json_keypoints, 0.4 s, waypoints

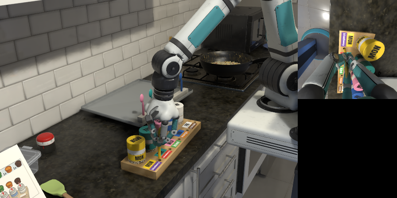R 335 345 104, 12 4 -99, 72 -69 6, 4, tips 0 -10 148, 7 -2 150, 3 8 150, -7 9 147, -12 -4 147. Base. Camera -153 1090 616, 53 -76 -38, -83 -56 -4
{"arm": {"points": [320.7, 339.9, 223.4, 326.5, 353.2, 103.7, 343.5, 336.9, 105.0], "thumb": [0.0, -10.3, 147.6], "index": [6.7, -2.0, 150.4], "middle": [3.2, 7.6, 150.1], "ring": [-6.9, 8.6, 147.4], "little": [-12.3, -3.8, 146.5]}, "base": [0.0, 0.0, 0.000]}

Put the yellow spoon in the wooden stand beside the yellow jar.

{"arm": {"points": [320.8, 338.0, 213.1, 327.8, 351.2, 93.7, 342.2, 337.4, 94.6], "thumb": [-1.0, -3.5, 144.3], "index": [-2.4, 3.4, 145.4], "middle": [-4.6, -6.1, 141.9], "ring": [2.8, -2.5, 139.2], "little": [-1.2, 0.4, 140.3]}}
